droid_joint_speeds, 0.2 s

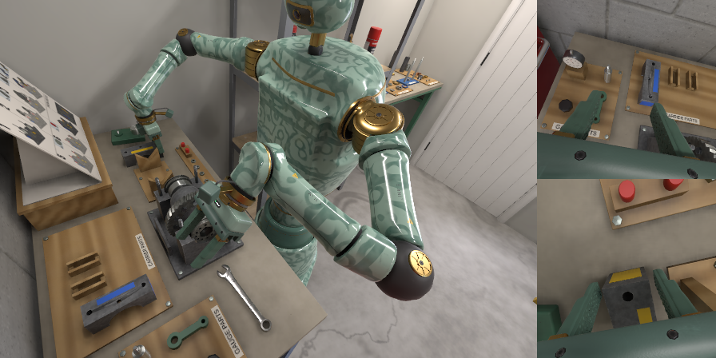R joints 96 68 -118 96 113 -80 50, 411 -426 847, -13 0 -99, 0 100 0, 64. L joints 73 53 -62 130 77 -109 -77, 519 219 1065, 71 0 -71, 1 -100 0, 61. Torso joints 330. Base. Camera 588 489 1501, -48 -55 -68, -81 57 11

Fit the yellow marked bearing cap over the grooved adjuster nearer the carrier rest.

[-0.02, -0.32, 0.05, -0.46, 0.36, -0.22, -0.13, 0.41, -0.01, 0.01, 0.00, 0.00, -0.01, 0.02, -0.01, 0.45, 0.001, 0.000, 0.000, 0.00]
